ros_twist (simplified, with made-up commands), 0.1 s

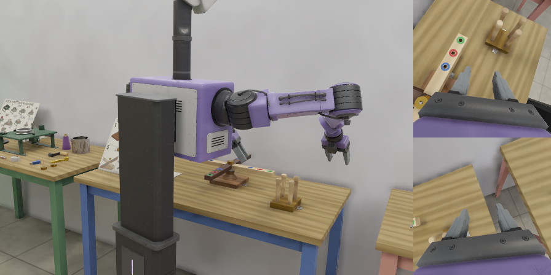R 611 -354 226, 57 1 -82, 1 -100 0, 61. L 504 38 176, 24 -51 -82, -90 -43 0, 50. Base. Camera -890 -904 636, 75 63 -22, 65 -76 3

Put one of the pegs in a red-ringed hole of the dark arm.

right_twist: {linear: {x: 0.000, y: 0.000, z: 0.000}, angular: {x: 0.00, y: 0.00, z: 0.00}}
right_gripper: {position: 0.061}
left_twist: {linear: {x: 0.000, y: 0.000, z: 0.000}, angular: {x: 0.00, y: 0.00, z: 0.00}}
left_gripper: {position: 0.050}
cmd_vel: {linear: {x: -0.031, y: 0.000}, angular: {z: -0.28}}
